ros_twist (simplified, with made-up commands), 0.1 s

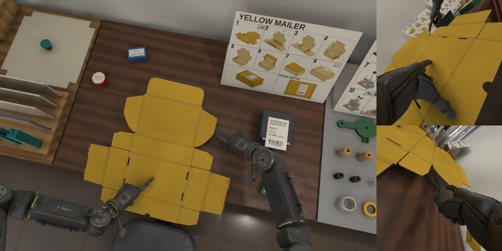R 598 -255 829, 28 5 -96, 39 91 16, 0, tips 36 68 75, 23 120 81, 5 30 61, -7 28 54, -17 29 51. L 354 56 767, 18 -9 -98, -86 46 -21, 73, tips 12 10 102, 23 -121 81, 4 -30 61, -8 -28 54, -17 -29 51. Base. Camera 342 -141 1830, 28 6 -96, 20 -98 0

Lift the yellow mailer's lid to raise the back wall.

right_twist: {linear: {x: 0.023, y: 0.132, z: -0.029}, angular: {x: 0.39, y: -0.20, z: 0.23}}
right_gripper: {position: 0.000}
right_thumb: {thumb_x: 0.000, thumb_y: 0.000, thumb_z: 0.000}
right_index: {index_x: 0.000, index_y: 0.000, index_z: 0.000}
right_middle: {middle_x: 0.000, middle_y: 0.000, middle_z: 0.000}
right_ring: {ring_x: 0.000, ring_y: 0.000, ring_z: 0.000}
right_little: {little_x: 0.000, little_y: 0.000, little_z: 0.000}
left_twist: {linear: {x: 0.005, y: -0.003, z: -0.013}, angular: {x: 0.00, y: 0.06, z: 0.00}}
left_gripper: {position: 0.071}
left_thumb: {thumb_x: 0.000, thumb_y: 0.000, thumb_z: 0.000}
left_index: {index_x: 0.000, index_y: 0.000, index_z: 0.000}
left_middle: {middle_x: 0.000, middle_y: 0.000, middle_z: 0.000}
left_ring: {ring_x: 0.000, ring_y: 0.000, ring_z: 0.000}
left_little: {little_x: 0.000, little_y: 0.000, little_z: 0.000}
cmd_vel: {linear: {x: 0.000, y: 0.000}, angular: {z: 0.00}}
